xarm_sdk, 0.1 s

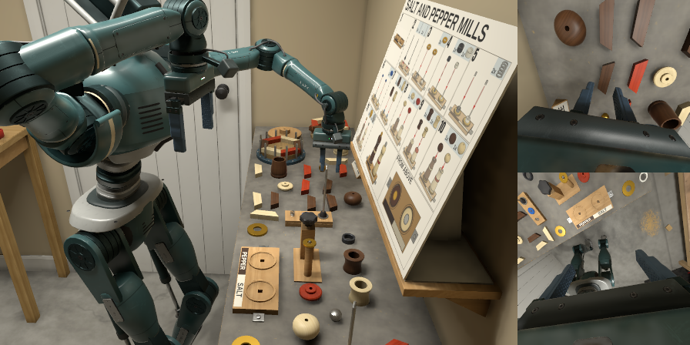R 300 -184 366, 0 0 -100, 0 -100 0, 110. L 492 336 77, 1 1 -100, -100 -8 -1, 36. Base. Camera 646 -853 662, -28 85 -45, 95 31 0
right.set_servo_cartesian([300.3, -184.3, 366.5, -180.0, 0.0, 0.0])
right.set_gripper_position(850)
left.set_servo_cartesian([492.4, 336.5, 77.3, -179.4, 0.3, -85.6])
left.set_gripper_position(276)
base.move(0.0, 0.0, 0.0)

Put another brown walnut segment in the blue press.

right.set_servo_cartesian([300.4, -184.4, 366.4, -180.0, 0.0, 0.0])
left.set_servo_cartesian([492.0, 337.5, 71.3, -179.4, 0.3, -85.6])
base.move(0.1, -0.2, 0.0)
